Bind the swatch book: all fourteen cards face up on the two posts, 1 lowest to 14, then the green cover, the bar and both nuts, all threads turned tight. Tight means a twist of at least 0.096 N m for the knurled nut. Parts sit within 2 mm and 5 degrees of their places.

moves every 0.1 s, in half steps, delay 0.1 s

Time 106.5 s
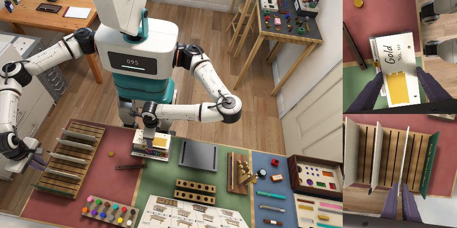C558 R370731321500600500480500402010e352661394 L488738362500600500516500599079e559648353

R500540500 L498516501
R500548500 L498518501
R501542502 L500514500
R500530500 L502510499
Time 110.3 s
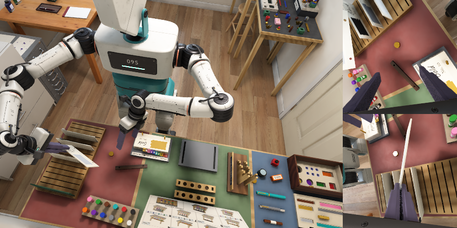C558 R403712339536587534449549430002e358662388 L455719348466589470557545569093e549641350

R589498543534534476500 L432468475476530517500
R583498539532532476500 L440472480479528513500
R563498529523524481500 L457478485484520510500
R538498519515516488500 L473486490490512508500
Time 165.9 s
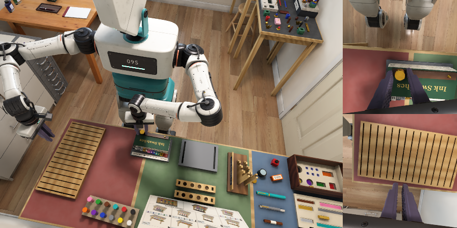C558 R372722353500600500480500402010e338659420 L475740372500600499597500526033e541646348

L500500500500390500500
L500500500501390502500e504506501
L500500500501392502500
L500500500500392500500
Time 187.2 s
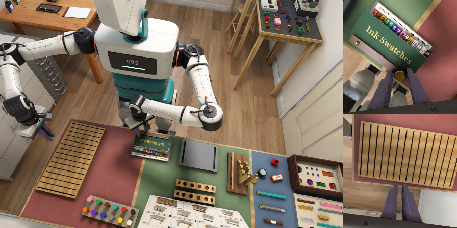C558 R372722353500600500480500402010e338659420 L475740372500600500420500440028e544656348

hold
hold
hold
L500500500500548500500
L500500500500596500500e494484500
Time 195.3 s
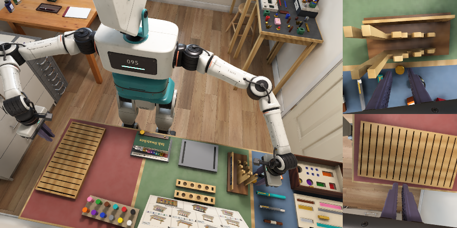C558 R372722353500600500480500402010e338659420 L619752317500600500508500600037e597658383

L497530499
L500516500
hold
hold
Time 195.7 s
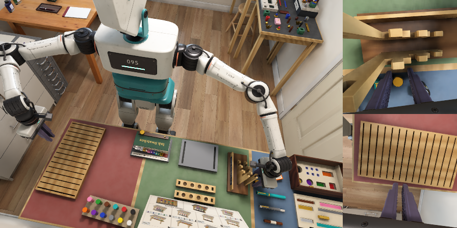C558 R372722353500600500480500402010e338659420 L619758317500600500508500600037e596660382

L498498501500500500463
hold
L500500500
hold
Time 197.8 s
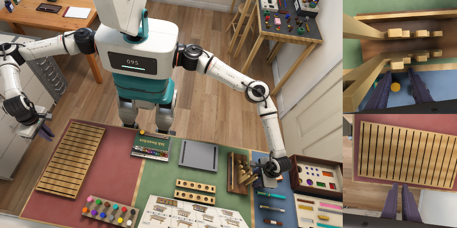C558 R372722353500600500480500402010e338659420 L619756317500600500508500600040e596658383

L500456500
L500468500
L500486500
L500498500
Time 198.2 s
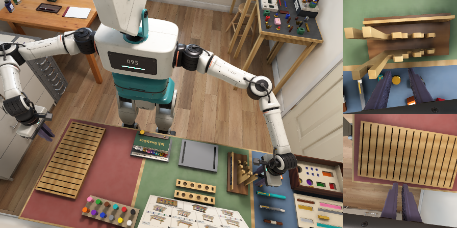C558 R372722353500600500480500402010e338659420 L619748317500600500508500600040e598656385

hold
hold
L525506485500504500493
L545510472500508500500
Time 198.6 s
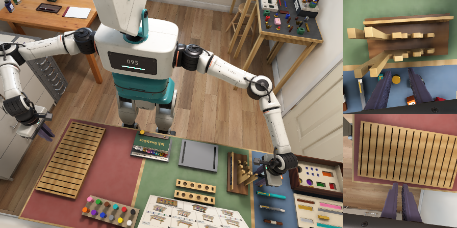C558 R372722353500600500480500402010e338659420 L621748316500600500509500600040e596657383

L533510478500508500500
L512504492
hold
hold
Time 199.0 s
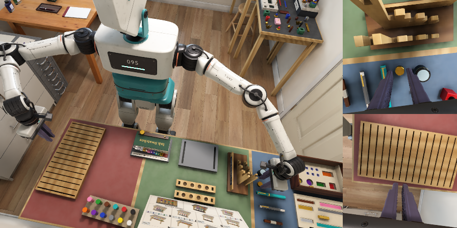C558 R372722353500600500480500402010e338659420 L625749313500600500512500599033e592660377

hold
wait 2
L500506500
L500516500
L499528498
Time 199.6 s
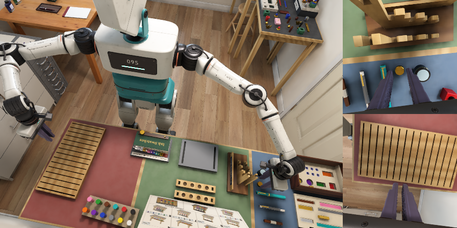C558 R372722353500600500480500402010e338659420 L625750313500600500512500599033e592661377

L501532497
L500528500
L501520502
L500510500
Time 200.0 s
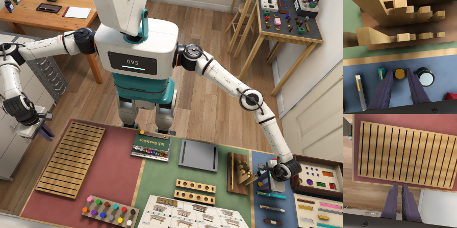C558 R372722353500600500480500402010e338659420 L625757313500600500512500599033e590665375

hold
hold
L500500500500498500467
hold
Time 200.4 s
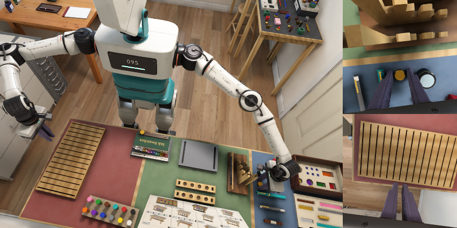C558 R372722353500600500480500402010e338659420 L625757313500600500512500599033e589665374

hold
hold
hold
hold
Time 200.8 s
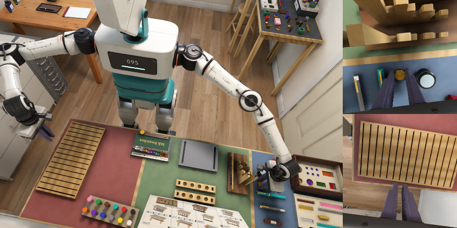C558 R372722353500600500480500402010e338659420 L625757313500600500511500599023e589665374

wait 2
L500484500
L500464500
L500434500
L501408502
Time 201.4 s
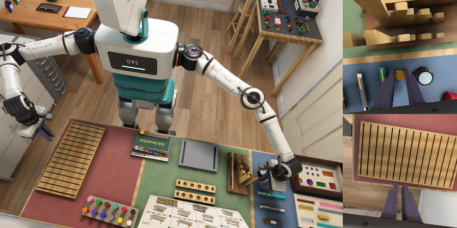C558 R372722353500600500480500402010e338659420 L625749313500600500511500599023e592660377

L500392500
L500386500
L496386501e506452511
L492392503503496501500
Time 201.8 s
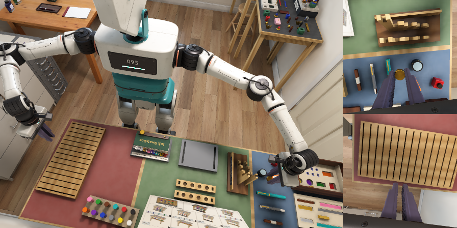C558 R372722353500600500480500402010e338659420 L625725313500600499511501599023e596650382

L473412507503484501500
L448438514500470500500
L420468521500454500500
L401488526501440502500
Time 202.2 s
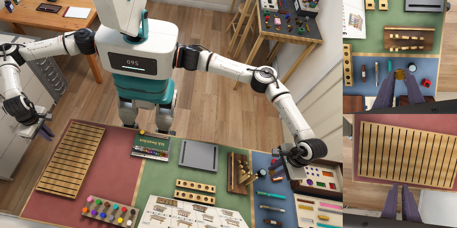C558 R372722353500600500480500402010e338659420 L614710316501600500489500599023e599645390

L391498527501434502500
L389500528501434502500
L389502528501434502500
L387502528501434504500
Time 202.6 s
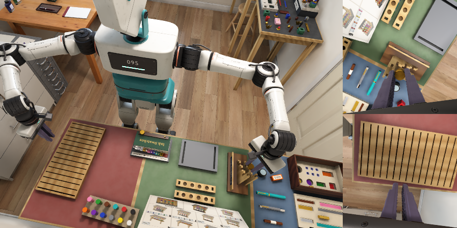C558 R372722353500600500480500402010e338659420 L590710321501600499443501582023e602648396

L388502532501432504500e500494500
L387502535501432504500e496486495
L387504541501434502500
L391510546501434502500
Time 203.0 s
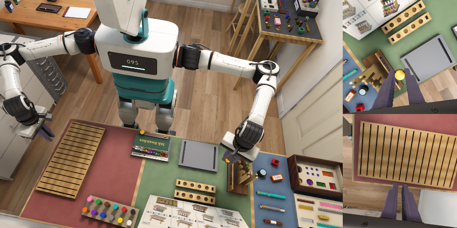C558 R372722353500600500480500402010e338659420 L566710329501600500410501544023e602646395

L391518552501432504500
L392530560501432504500
L393540564501434502500
L394544568501434502500e476484460
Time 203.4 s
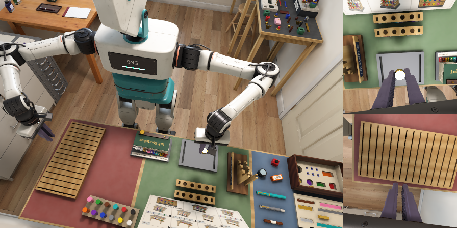C558 R372722353500600500480500402010e338659420 L546715340501600499400501501023e601645392

L395544570501432504500e466476450
L395546570501432504500
L393546571503434503500
L394546568501436504500
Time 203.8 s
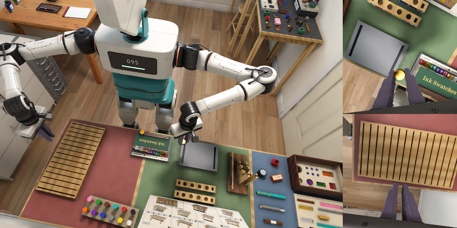C558 R372722353500600500480500402010e338659420 L520726356501600499415500447023e590639377

L411544560501444502500e418488422
L430540549503456503500e426498439
L455530530503472503500
L477518514501486502500
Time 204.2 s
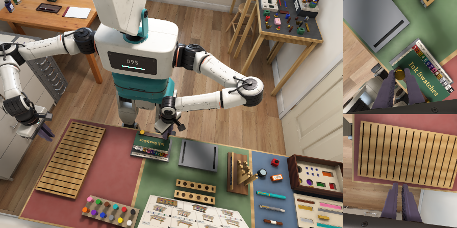C558 R372722353500600500480500402010e338659420 L505734366500600500437500422023e574638363

L493510504
L499504503
hold
hold
L500506500
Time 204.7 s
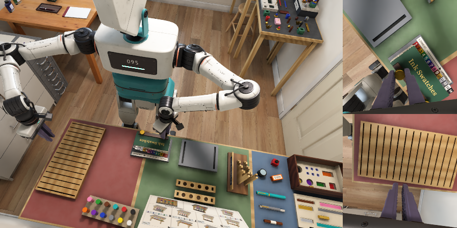C558 R372722353500600500480500402010e338659420 L504735367500600500439500421023e573638362

L500512500
L498518501
L498518501
L500514500
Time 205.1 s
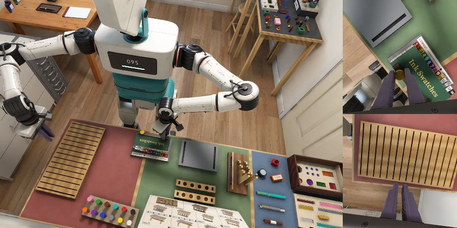C558 R372722353500600500480500402010e338659420 L504738367500600500439500421023e572640361

L500508500
hold
hold
hold
L500504500501546502500
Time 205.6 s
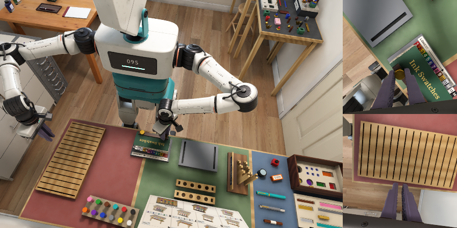C558 R372722353500600500480500402010e338659420 L504739367500600500439500421023e572641361

L500504500501594502500e496492501
L500504500500610500500
L499504498500610500500
L499504498500610500500e497492499
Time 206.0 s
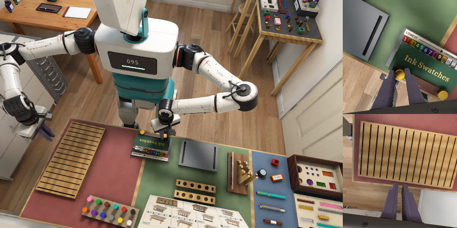C558 R372722353500600500480500402010e338659420 L504739367500600500403500475023e572639361

L499504498500612500500
L499504498500612500500
L497504499500610500500
L497502499500610500500e504512499
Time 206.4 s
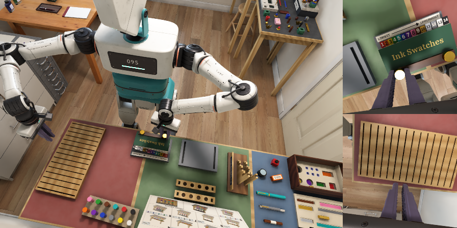C558 R372722353500600500480500402010e338659420 L504739367500600500416500555023e571638361

L497502499501612502500
L497502499501612502500
L497502499500612500500e495490498
L497502499501612502500
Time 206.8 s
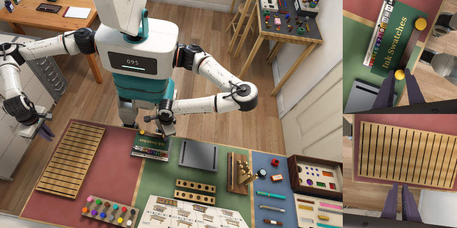C558 R372722353500600500480500402010e338659420 L505739367500600500485500599023e571639361

L498502501501612502500e496490501
L498502501500612500500e499504498
L498502501500612500500
L498502501501610502500
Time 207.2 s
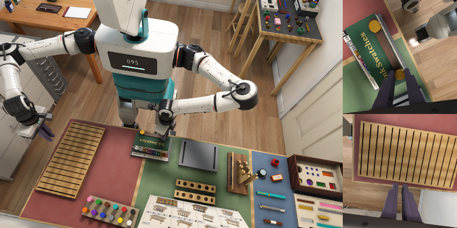C558 R372722353500600500480500402010e338659420 L504739367500600500564500577023e572639361

L498502501500610500500
L498502501500612500500
L498502501500612500500
L499502503500610500500
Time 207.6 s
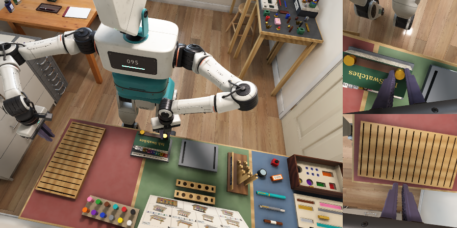C558 R372722353500600500480500402010e338659420 L504739367500600500600500505023e571638361

L499502503500612500500
L499502503500612500500e504512501
L499502503502604499510
L501502502502564499500
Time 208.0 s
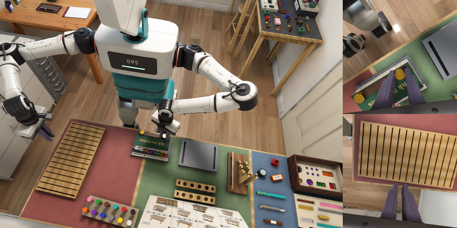C558 R372722353500600500480500402010e338659420 L504739367500600500571500430023e572640361

L501502502500524500500
hold
hold
hold
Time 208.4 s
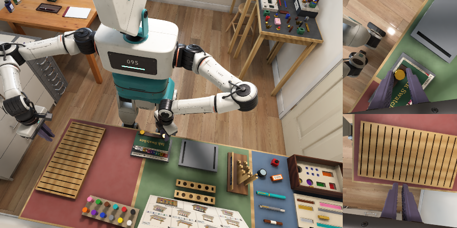C558 R372722353500600500480500402010e338659420 L504739367500600500556500417033e572640361

hold
hold
L499500498500454500500
L499500498500406500500e502506499
L500500500500390500500
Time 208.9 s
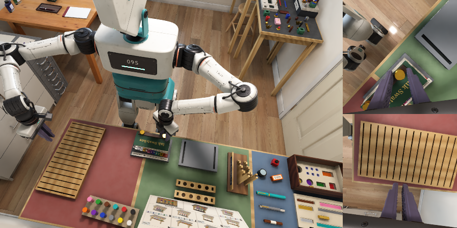C558 R372722353500600500480500402010e338659420 L504740367500600500581500441033e572640361

L500500500500390500500
L500500500500390500500e504508501
L500500500500390500500
L500500500500390500500e503506501
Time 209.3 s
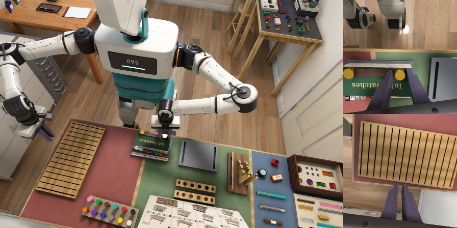C558 R372722353500600500480500402010e338659420 L504739367500600500598500521033e573643361

L500502500500390500500
L500500500500390500500
L500500500500390500500e504506501
L500500500500390500500
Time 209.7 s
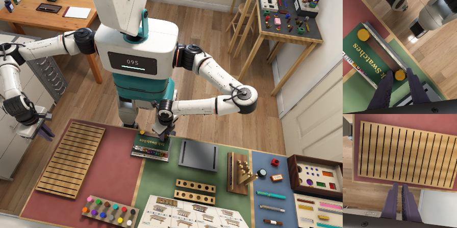C558 R372722353500600500480500402010e338659420 L504740367500600500550500587033e574644361

L500500500500392500500
L500500500500392500500e507506502
L500500500500390500500
L500500500500390500500
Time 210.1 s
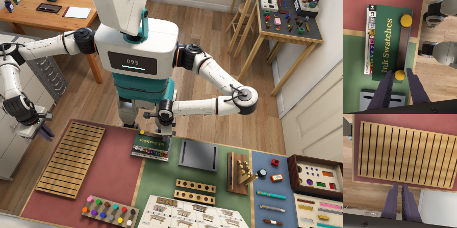C558 R372722353500600500480500402010e338659420 L504739367500600500470500595033e575646361

L500500500500390500500e503506501
L500500500500390500500
L500500500500390500500
L500502500500390500500
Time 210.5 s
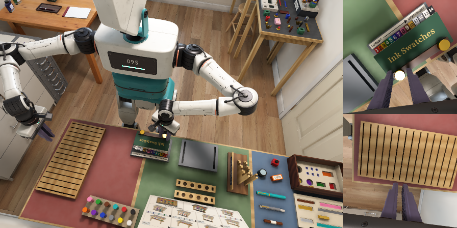C558 R372722353500600500480500402010e338659420 L504739367500600500409499541033e576649362

L500500500499390498500e499506498
L500500500499390498500
L500500500500390500500
L500500500500390500500e503508501
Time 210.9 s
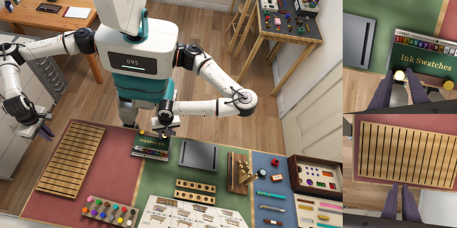C558 R372722353500600500480500402010e338659420 L504740367500600500409500459033e576651362

L500500500500398500467
L500500500500436500500
L500500500
hold
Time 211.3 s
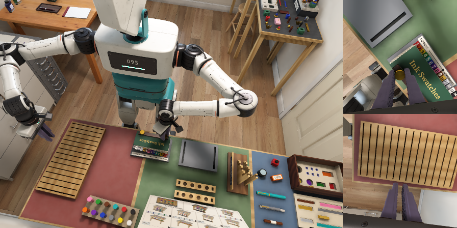C558 R372722353500600500480500402010e338659420 L504740367500600500439500421023e577652362

hold
hold
L500500500500546500500
L500500500500594500500e495486498
L500500500500608500500
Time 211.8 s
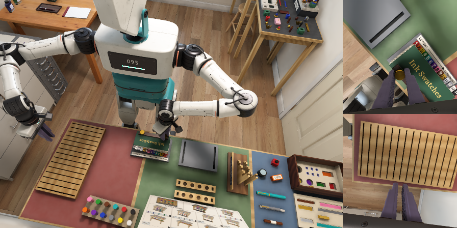C558 R372722353500600500480500402010e338659420 L504740367500600500421500438023e576651362

L500500500500608500500
L500500500500610500500e497492499
L499500498500610500500
L499500498500610500500e499486498
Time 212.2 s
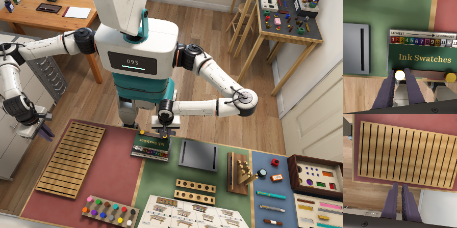C558 R372722353500600500480500402010e338659420 L504740367500600500401500517023e575649361

L499500498501610502500
L500500500500610500500
L498500501500610500500e499490498
L498500501501610502500
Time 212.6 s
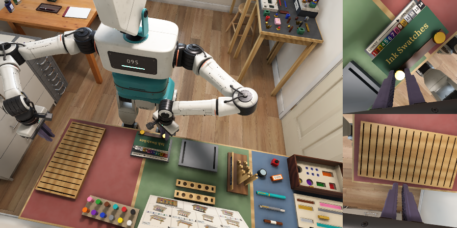C558 R372722353500600500480500402010e338659420 L504740367500600500446500584023e575647361

L498500501501610502500e498488501
L498500501500610500500
L498500501500610500500
L498500501501610502500e496490501
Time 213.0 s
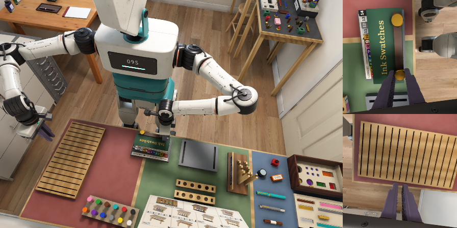C558 R372722353500600500480500402010e338659420 L504740367500600500516500599023e574645361

L498500501501610502500
L498500501500610500500
L498500501500610500500e495490498
L498500501500610500500
